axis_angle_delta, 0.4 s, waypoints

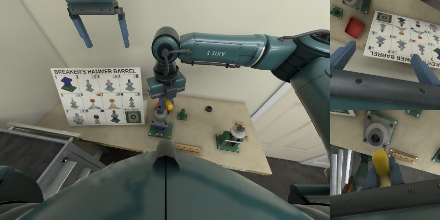R 390 -3 233, 1 -1 -100, 36 -93 1, 17. L 499 184 407, 0 0 -100, 0 100 0, 110. Base. Head 0 50. Camera 106 0 544, 64 0 -77, 0 -100 0

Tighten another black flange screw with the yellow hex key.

right position: -0.1 0.2 0.0; rotation: 0.00 0.01 1.00 51.6; gripper: 0.0
left position: 0.0 0.0 0.0
head: -0.1 -0.1
